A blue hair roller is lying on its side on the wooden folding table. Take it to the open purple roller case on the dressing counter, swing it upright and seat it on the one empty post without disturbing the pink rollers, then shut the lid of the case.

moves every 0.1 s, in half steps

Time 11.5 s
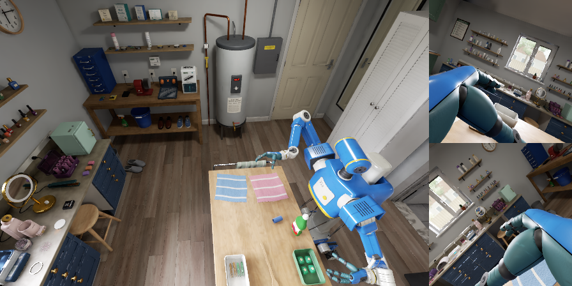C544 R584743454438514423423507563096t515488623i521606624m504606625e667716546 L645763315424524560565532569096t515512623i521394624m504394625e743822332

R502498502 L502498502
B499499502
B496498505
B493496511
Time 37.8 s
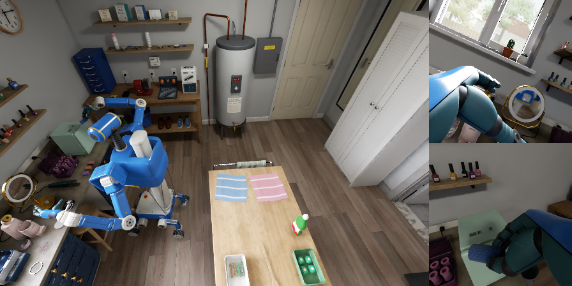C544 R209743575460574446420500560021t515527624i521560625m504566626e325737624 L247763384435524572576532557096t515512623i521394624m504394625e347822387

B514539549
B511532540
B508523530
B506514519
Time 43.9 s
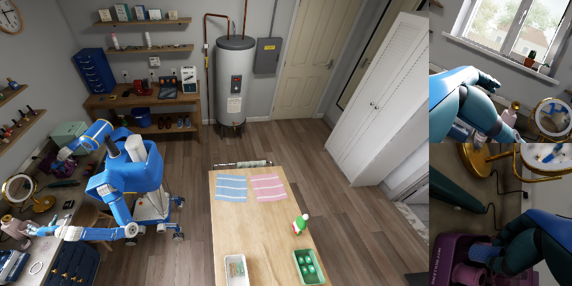C544 R170807495456581538435501424021t515527624i521560625m504565625e240763572 L255763362427524564568532565096t515512623i521394624m504394625e355822374

R502528502e498494496
R500528502e498496496
R502526500e498508494
R502522500e498510494
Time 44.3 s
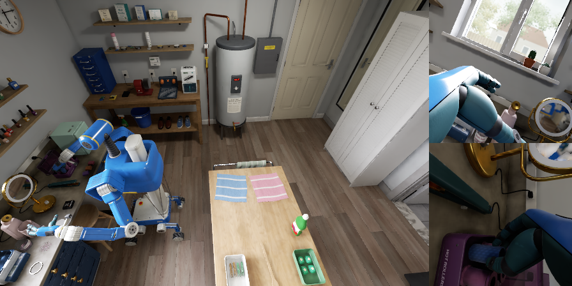C544 R170813495456581538435501424021t515527624i521560625m504565625e239763571 L255763362427524564568532565096t515512623i521394624m504394625e355822374

R502518502
R500512502
R500504502
R502500502
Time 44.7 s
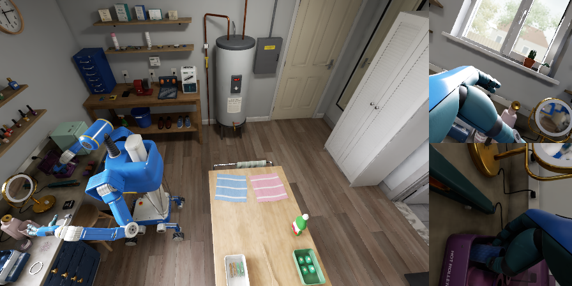C544 R170815495456581538435501424021t515527624i521560625m504565625e239765571 L255763362427524564568532565096t515512623i521394624m504394625e355822374

hold
hold
Rt500505499i500498499m500498499
Rt499500500i500499500m500500501
Rt500498500i500502500m500502500
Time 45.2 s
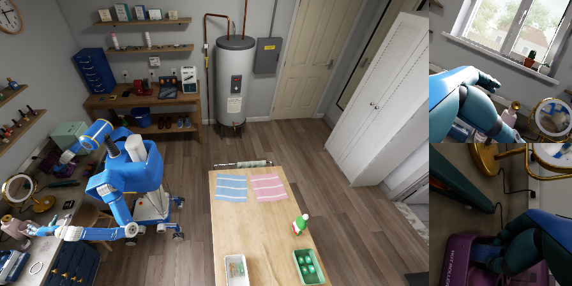C544 R170815495456581538435501424023t515526625i521561625m504566625e239765571 L255763362427524564568532565096t515512623i521394624m504394625e355822374

Rt500496500i500504500m500504500
Rt500493499i500511500m500507499
Rt500495500i500511500m500506500
Rt500498500m500503500
